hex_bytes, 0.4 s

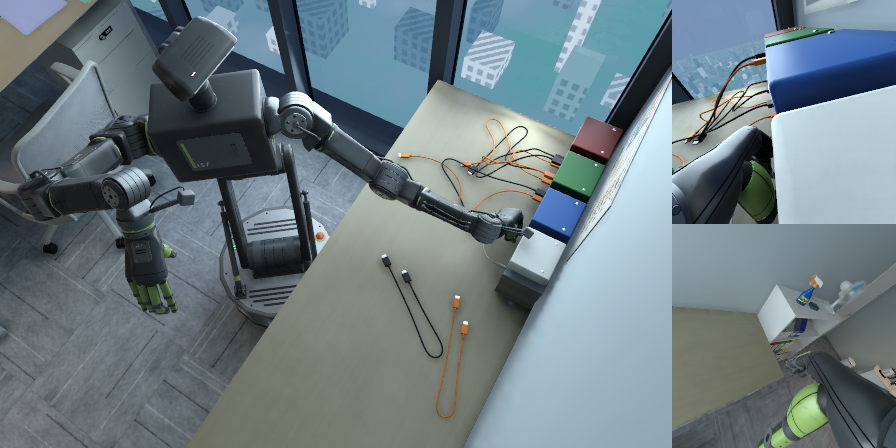R -415 1001 383, 0 100 0, 10 0 -99, 96, tips 15 -12 123, 21 106 124, 4 106 125, -13 107 122, -28 104 102. L 423 1498 687, 39 91 -15, -40 1 -92, 0, tips 13 -36 105, 18 -54 110, 6 -46 63, -10 -43 56, -22 -41 51. Base. Camera 1526, -7 89 44, 100 8 0

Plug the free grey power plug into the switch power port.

7F87F77FD80080080000080080080080080080080080080080080080080080080081681A802800800800FFB800800800800800800800800800800800800800800800800800800
